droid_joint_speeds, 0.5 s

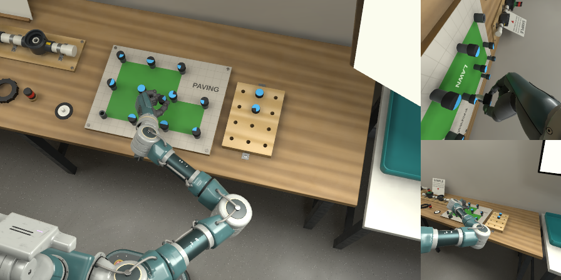R joints 58 36 -69 108 13 -60 -6, 638 -45 113, 73 -37 -57, 45 89 0, 12, tips 15 28 124, 15 65 125, 7 45 63, -10 43 56, -22 42 51. Torso joints 646. Base. Camera 85 -434 1489, 31 14 -94, 24 -97 -6

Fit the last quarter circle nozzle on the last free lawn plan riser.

[0.06, -0.34, -0.16, 0.01, 0.04, 0.05, -0.12, 1.00, 0.000, 0.000, 0.000, 0.000, 0.000, 0.000, 0.000, 0.000, 0.000, 0.000, 0.000, 0.000, 0.000, 0.000, 0.000, -0.001, 0.000, 0.000, 0.000]
